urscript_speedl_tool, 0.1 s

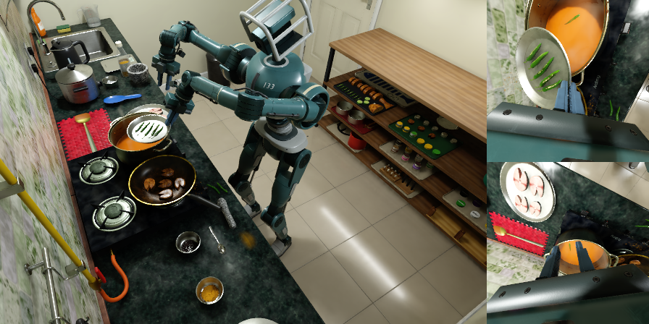R -347 786 1217, -25 96 -10, 88 19 -43, 30. L -299 833 1015, -51 83 -21, 76 55 33, 4. Base. Camera 1992, 0 72 69, 100 0 0

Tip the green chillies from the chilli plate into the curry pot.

speedl(in_tool([0.000, 0.000, 0.000, 0.00, 0.00, 0.00]), a=5) # right
rq_move(186) # right
speedl(in_tool([0.003, 0.002, -0.005, 0.00, 0.00, 0.00]), a=5) # left
rq_move(254) # left
set_base([-0.030, -0.157, -0.09])
